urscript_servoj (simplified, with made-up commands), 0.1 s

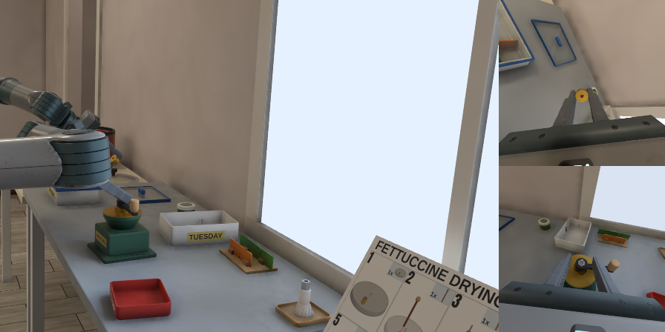R joints 97 15 -91 125 -140 94 97, 616 59 155, 80 18 -57, 22 -98 0, 52. L joints 125 66 -119 131 -129 76 155, 632 397 186, 75 21 -62, 66 -19 73, 29. Torso joints 558. Base. Camera 437 -1352 514, 34 92 -18, 94 -33 7
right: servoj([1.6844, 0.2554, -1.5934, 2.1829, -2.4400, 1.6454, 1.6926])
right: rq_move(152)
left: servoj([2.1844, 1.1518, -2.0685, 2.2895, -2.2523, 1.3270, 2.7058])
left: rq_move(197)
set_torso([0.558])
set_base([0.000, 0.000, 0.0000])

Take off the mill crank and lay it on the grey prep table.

right: servoj([1.6742, 0.2565, -1.6009, 2.1752, -2.4560, 1.6358, 1.6897])
left: servoj([2.1848, 1.1522, -2.0684, 2.2903, -2.2529, 1.3275, 2.7062])
left: rq_move(255)
